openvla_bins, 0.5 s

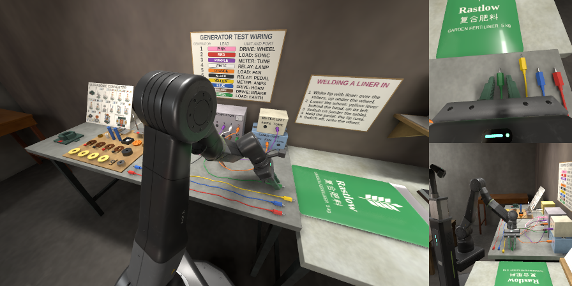R 262 172 603, 59 75 30, -29 54 -79, 26. Base. Head -42 34. Camera 500, 0 -82 -57

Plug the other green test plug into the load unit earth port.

128 127 128 128 128 128 0 128 128 128 128 128
